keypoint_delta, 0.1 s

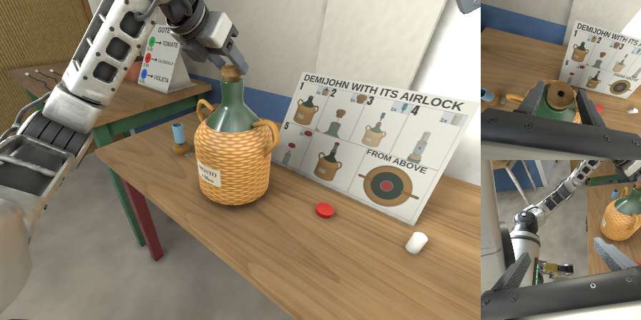R 83 -13 70, -72 61 33, 42 0 91, 110. L -20 100 505, 47 66 58, 77 0 -64, 56. Base. Camera 430, 0 56 83, 100 0 0

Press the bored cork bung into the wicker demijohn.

R500500500 L500487500 B500500500
